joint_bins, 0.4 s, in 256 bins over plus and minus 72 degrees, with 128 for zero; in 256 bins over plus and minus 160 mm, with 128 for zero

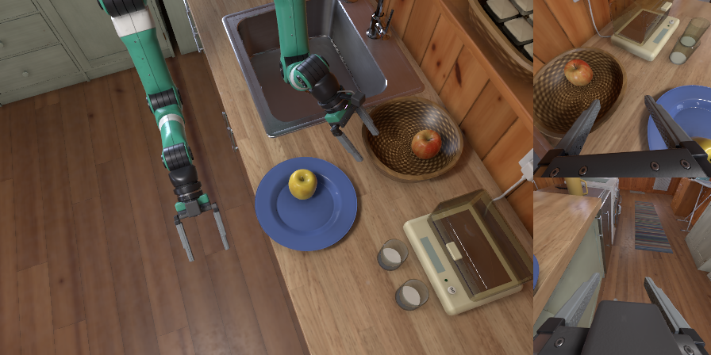R joints 0 13 100 0 -55 0, 535 -200 951, 84 0 -54, 0 -100 0, 80. L joints -8 19 124 149 108 28, 423 263 1023, 53 43 -73, 63 -77 1, 80. Torso joints 554. Base. Camera 880 -99 1940, -44 9 -89, 31 95 -6

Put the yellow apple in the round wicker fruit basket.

128 128 128 128 128 128 255 103 126 131 127 128 127 255 128 128 128 128
